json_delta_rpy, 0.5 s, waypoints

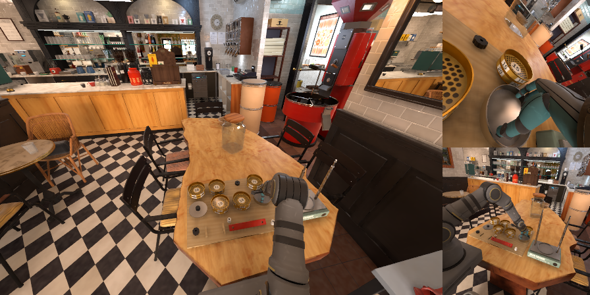R 564 -222 30, 0 0 -100, 91 -41 0, 44, tips 13 1 105, 13 77 105, 5 37 62. Base. Camera 27 140 788, 81 -17 -56, -20 -98 0

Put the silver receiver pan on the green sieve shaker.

{"arm": {"position": {"x": -0.1, "y": 0.1, "z": -2.8}, "rotation": {"roll": 0.0, "pitch": -0.1, "yaw": 0.0}, "grip": 0.78, "thumb": {"thumb_x": -2.2, "thumb_y": -13.7, "thumb_z": -2.4}, "index": {"index_x": 5.9, "index_y": 14.1, "index_z": -2.4}, "middle": {"middle_x": 0.0, "middle_y": 0.1, "middle_z": 0.0}}, "base": {"forward": 0.1, "left": 0.0, "turn_left": 0.0}}
